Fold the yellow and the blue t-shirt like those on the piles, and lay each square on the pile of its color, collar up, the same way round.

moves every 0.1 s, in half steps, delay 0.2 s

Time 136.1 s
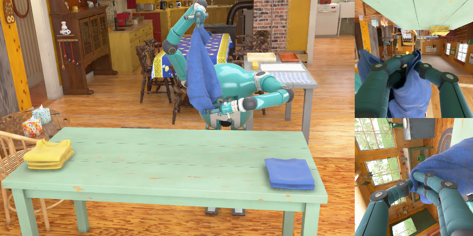C521 R524562724490542410509590542000t500495642i512507644m488506644e485595795 L532665710406522526473496404000t500505641i512494644m488494643e645658742

R451526500510494490500 L573476492486490488500
R456530500510494490500 L570474492486490488500e558452533
R457532498510496490500 L569468493487488485500m500512495e549452531
R460534499510496490500 L567464494487488485500e546456534
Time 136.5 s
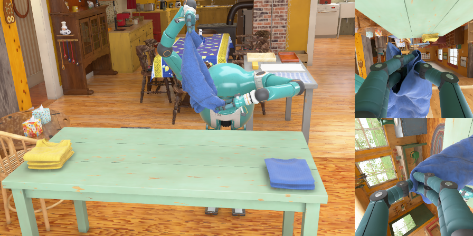C521 R513567724498550413513586549000t500495642i512507644m488506644e477599795 L549661708407533514481488403000t500505641i512494644m488494643e661650747

R464540498510494490500 L563460495488490486500t500486493
R466544497512494489500 L560460494488490486500
R466546497512494489500 L556460492486488488500i500512495
R470546496510494490500 L555456495486488488500
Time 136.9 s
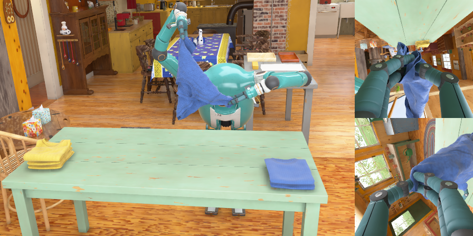C521 R505575723505556417518581556000t500495642i512507644m488506644e469605795 L564654707410543502488480403000t500505641i512494644m488494644e671640755

R473548497510494490500 L554452496487488485500i500513494
R475552496510494490500 L550450494487488485500t500486492m500513494
R479554495510496490500 L544448496488488486500
R484556494510496490500 L542446497488488486500
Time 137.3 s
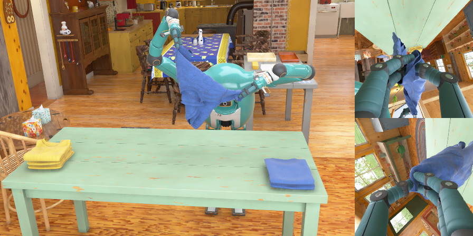C521 R498586723513562423521574564000t500495642i512507644m488506644e461612796 L576644705415552489495471404000t500505642i512494644m488494644e678633762

R488558494509494489500t500515492 L539444497486488488500
R490560493510494490500 L533442499486488488500
R494560492510494490500 L527442500488490486500e497470517
R499558491510494490500i500486494 L524444500488490486500e493468515
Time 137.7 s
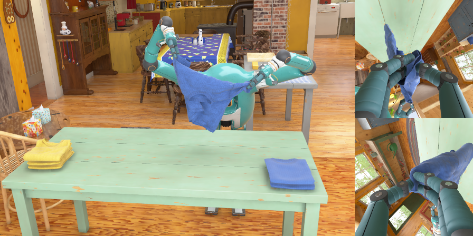C521 R495599722521566428524568570000t500495642i512507644m488506644e454620797 L586633704423558476500462407000t500505642i512494644m488494644e680627767

R503550493509496491500 L517452500489490488500
R504540495507496493500 L513462501491492491500
R504530495m500487494e490510510 L507474500494494495500
R502520496503498498500 L504480499495496496500
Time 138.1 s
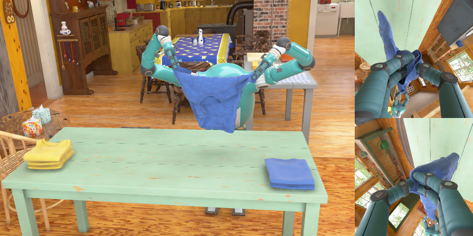C521 R494611720528570434526560575000t500496642i512507645m488506644e450627799 L592621704431563464503454411000t500505642i512494644m488494644e679621770

R502508499 L503490500498498497500
hold
hold
hold
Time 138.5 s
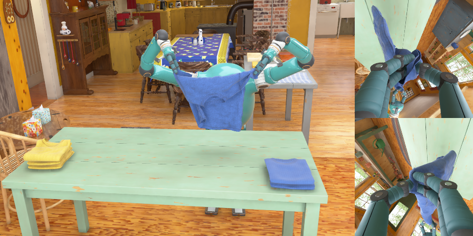C521 R495616720531571437526558577000t500495642i512507645m488506645e448628800 L593616704434564460505450413000t500505642i512494644m488494644e678619771

hold
hold
hold
hold
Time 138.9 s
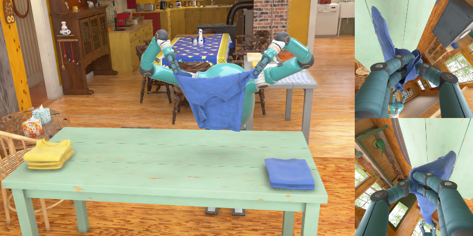C521 R495616719531571437526558577000t500495642i512507645m488506645e449628800 L593616704434564460505450413000t500505642i512494644m488494644e678619771

hold
hold
hold
hold
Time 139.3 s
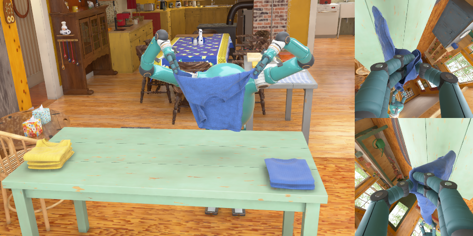C521 R495616719531571437526558577000t500495642i512507645m488506645e449628800 L593616704434564460505450413000t500505642i512494644m488494644e678619771

hold
hold
hold
R497502495 L497502495
R491504491 L493504490
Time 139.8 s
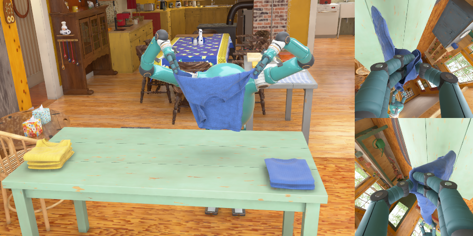C521 R495616719531571437526558577000t500495642i512507645m488506645e449628800 L593616704434564460505450413000t500505642i512494644m488494644e678619771

R488508486 L491508484499500498500
R485510482 L491510480
R481512477 L488512476499498498500
R479516473 L485516472498498497500
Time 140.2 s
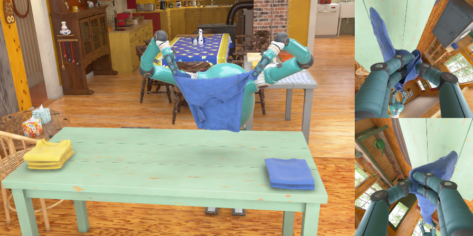C521 R493617717531571437526558577000t500495642i512507645m488506645e449629799 L592618702435564460504450413000t500505642i512494644m488494644e676619769

R478518469 L484520467
R476522466 L485522464498498497500
R476526463 L485526462497498495500
R477530460 L484530457498498494500
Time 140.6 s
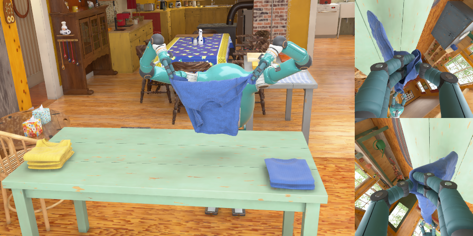C521 R488621711531571437526558577000t500495642i512507645m488506645e449631797 L588621695436565458504449414000t500505642i512494644m488494644e673619766

R482536457 L486534456499498496500
R484538457 L490538455499498496500
R488540455501500502500 L494542453499500496500
R489542454504500502500 L494546453502500496500
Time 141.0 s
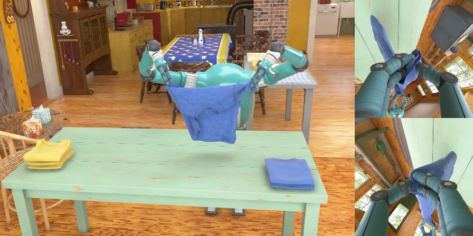C521 R484628702531571437526558578000t500495642i512507645m488506645e450634794 L585629685440567457503448415000t500505642i512494644m488494644e667620761

R490548455504502502500e512508479 L494548457502500496500t500485492
R493550463504502502500 L497548468502500496500
R497548482505500504500 L500548486504500495500i500513494
R499548498508500504500 L502548503505498494500
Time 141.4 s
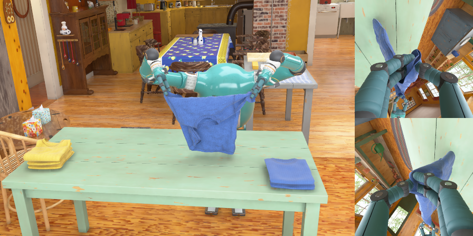C521 R482638692530573439525556579000t500495642i512507645m488506645e452636789 L584639675442570458501449414000t500505642i512494644m488494644e661624756

R502548516508500504500 L502550520504500492500
R505550531508500504500 L506548533504500492500
R506548540508500504500 L507548541505500494500
R508548543508500504500 L507548544505500494500
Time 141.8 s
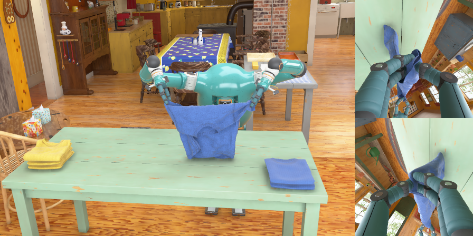C521 R482649693528577443524552582000t500495642i512507645m488506645e451640789 L585650677446574460499452412000t500505642i512494644m488494645e662627755

R508548543510500503500 L508548546506500491500
R506544540508500501500 L507542541505500494500
R504526527506500501500 L505524524505500497500e511496509
R501508509 L500508507
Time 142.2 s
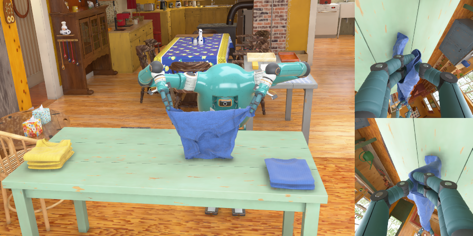C521 R484660702526581448522548585000t500495642i512507645m488506645e446643796 L586661687450578463497456410000t500505642i512494644m488494645e669628758

hold
hold
hold
hold
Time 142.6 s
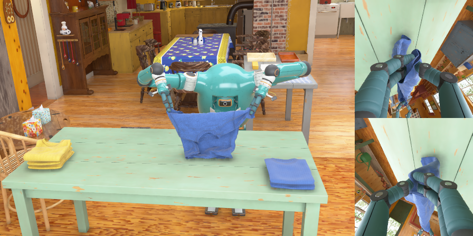C521 R484662704525582449522546586000t500495642i512507645m488506645e444644798 L586663689451579464496457410000t500505642i512494644m488494645e670628759

R504518517502498503500 L504516517500500497500
R507536534505498504500e487498524 L507534534503500493500
R507540541507500503500e484496533 L508542543503500493500
R507540544507500503500 L510542545504500495500
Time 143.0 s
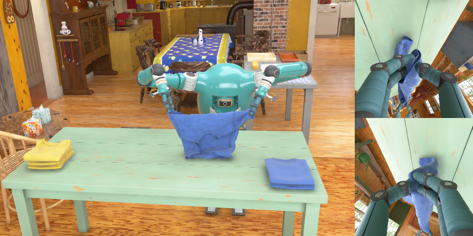C521 R484665707524583450521546587000t500495642i512507645m488506645e444644799 L587666691452580465496458409000t500505642i512494644m488494645e671628759

R507542544507500503500 L508540543505500494500
R507540544507500503500 L507540544505500494500
R507540544507500503500 L508540546505500494500
R508538546508500504500 L509538547505500494500
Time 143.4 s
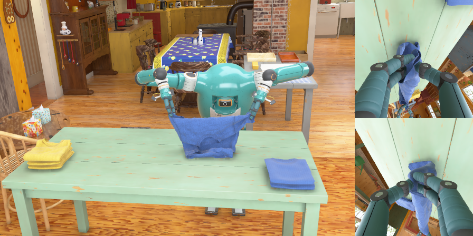C521 R486674717522586454520542589000t500495642i512506645m488506645e440644807 L588675701456583467494461408000t500505642i512494644m488494645e676629762

R508538546508500504500 L508538546504500495500
R508540546507500503500 L506538547504500495500
R506540547507500503500 L506538547505500494500
R506538547507500503500 L506538547505500494500e509498509
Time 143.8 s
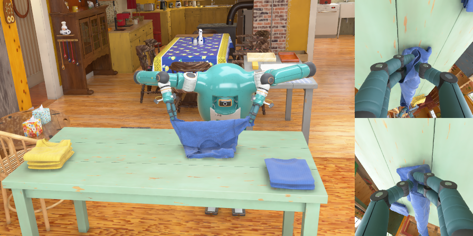C521 R487683727520589459519538591000t500495642i512506645m488506645e437644813 L590684712459586470493464407000t500505642i512494644m488494645e679631765

R508538546507498503500 L508538546505500494500
R509538547507498503500 L508536546504502495500
R508538546507500503500 L508536546504502495500
R508538546507500503500 L507536549504500495500
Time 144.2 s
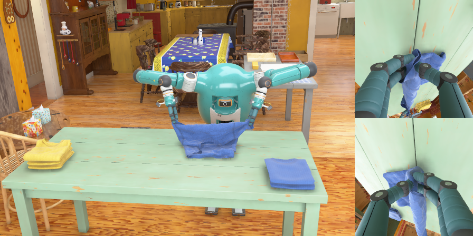C521 R489692738518591463518534592000t500495642i512506645m488506645e436643820 L592692722463589473491467406000t500505642i512494644m488494645e681631766

R508536546507500503500 L506536547505500494500
R510534545507500503500 L507536544505500494500
R509532540507500503500 L504532541504500495500
R507530537 L505528538
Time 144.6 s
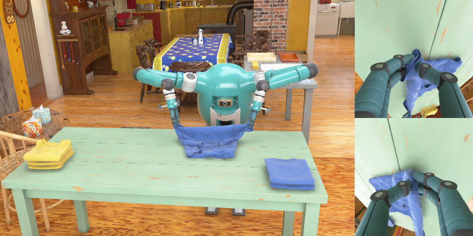C521 R491700748516593467517530594000t500495642i512506645m488506645e435642826 L593700733467591476489471405000t500505642i512494644m488494645e683633767

R506524533504500502500 L504524534503500498500
R506520530 L504520529503500498500e497496500
R505518524504500502500 L503518525502500496500e498498497
R504516519 L502514520502500496500e497502495
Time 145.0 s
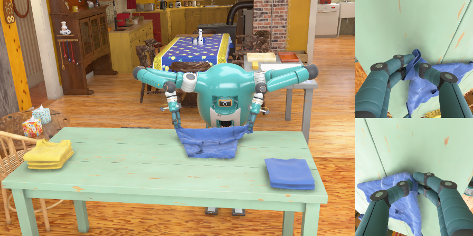C521 R492706757514594471517527595000t500495642i512506645m488506645e435641829 L594706741469592477489473404000t500505642i512494644m488494645e684635767

R505512514503500500500 L503512515e499502498
R503508510 L501506509
L501502504
hold
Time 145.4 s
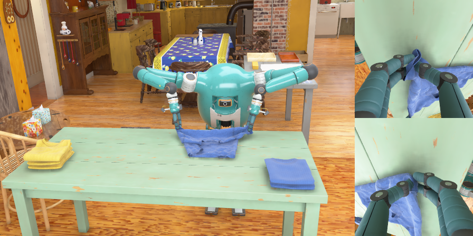C521 R493709761513595472517525595000t500495642i512506645m488506645e435641830 L595710745471593479488474404000t500505642i512494644m488494645e683634767

hold
hold
R500498503 L501500502m500513494
Rt500509495i500491496m500492496 L501498504t500491495i500508496m500508496
R500496503t500497501i500502500m500502500 L501496504t500503501i500498500m500498500
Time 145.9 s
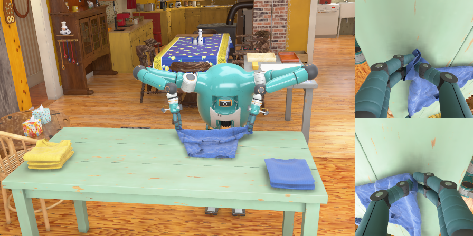C521 R493710761513595472517525595000t500495642i512506645m488506645e435641831 L595710745471593479488474404000t500505642i512494644m488494645e683634767

R500496503t500490503i500507502m500508502 L500496503t500510503i500492502m500492502
R501496504t500484503i500513502m500514502 L500496503t500516503i500486502m500487502
Rt500489503i500508502m500509502 L500496503t500512503i500491502m500491502
R502496503t500489501i500510500m500510501 L502496503t500511501i500490501m500490501
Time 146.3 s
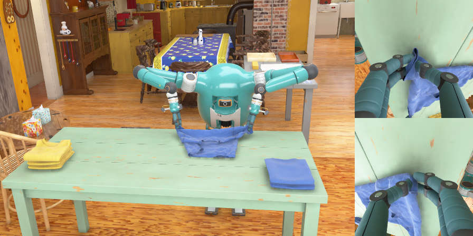C521 R493709762513595472517525595000t500493643i512508645m488508645e435640832 L595709746471593479488474404000t500507643i512492645m488492645e683634767

R502496503t500496500i500504500m500504500 L502498503t500504500i500496500m500496500
R501496504t500493500i500508500m500507500 L500498503t500506500i500493500m500493500
Rt500497500i500504500m500503500 L500496503t500503500i500497500m500496500
R501498502t500493500i500507500m500507500 L501496504t500506500i500493500m500493500
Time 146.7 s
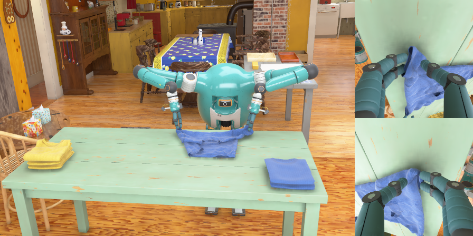C521 R493708762513595472517525595024t500479646i512519647m488520647e435640832 L595708747471593479488474404024t500522645i512480647m488480647e684634767

R502496503t500497500i500503500m500503500 L501496504t500503500i500496500m500496500
R501496504t500493500i500507500m500507500 Lt500507500i500493500m500494500
R500496503 L500496503t500505500
R500496503 L501496504
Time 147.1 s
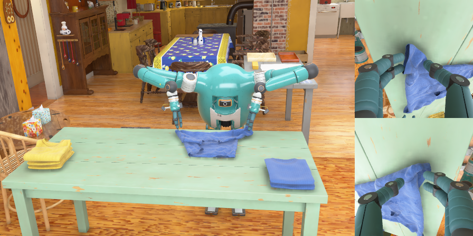C521 R493707763513595472517525595035t500473646i512525647m488525647e435640833 L595707747471593479488474404035t500527645i512474647m488474647e684634768

R500498503
L501498502
R501500502
hold
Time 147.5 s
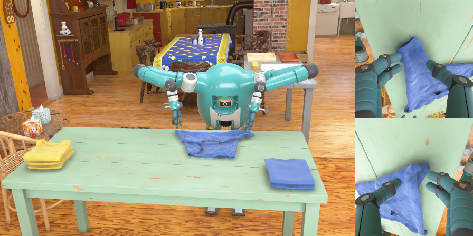C521 R493707764513595472517525595045t500468646i512530647m488530647e435639834 L595707748471593479488474404044t500531645i512470647m488470647e684634768

hold
R500494500 L500494500502500499500
R500486500503500500500 L501486502502500496500
R501476502507500503500 L501476502504500495500
